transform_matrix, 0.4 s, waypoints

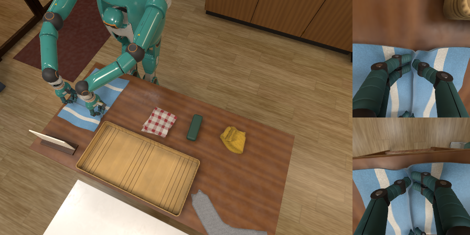R 602 -81 819, 0 1 -100, -100 0 0, 0, tips 0 -8 146, 12 7 146, -12 8 147. L 600 111 819, 1 1 -100, 100 0 1, 0, tips 0 10 146, 12 -7 146, -12 -7 146. Base. Camera 923 744 1878, -40 -18 -90, -42 91 0
right matrix: 0.000 -1.000 -0.003 0.602 -1.000 0.000 0.007 -0.081 -0.007 0.003 -1.000 0.819; gripper: 0.000; thumb: 0.000 -0.008 0.146; index: 0.012 0.007 0.146; middle: -0.012 0.008 0.147
left matrix: 0.003 1.000 0.010 0.600 1.000 -0.003 0.010 0.111 0.010 0.010 -1.000 0.819; gripper: 0.000; thumb: 0.000 0.010 0.146; index: 0.012 -0.007 0.146; middle: -0.012 -0.007 0.146
base: 0.000 0.000 0.000

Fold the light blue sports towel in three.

right matrix: -0.001 -1.000 -0.004 0.599 -1.000 0.001 0.006 -0.081 -0.006 0.004 -1.000 0.852; thumb: 0.000 0.020 0.128; index: 0.012 -0.014 0.135; middle: -0.012 -0.016 0.134
left matrix: 0.002 1.000 0.007 0.595 1.000 -0.002 0.013 0.111 0.013 0.007 -1.000 0.853; thumb: 0.000 -0.019 0.128; index: 0.012 0.014 0.135; middle: -0.012 0.015 0.135
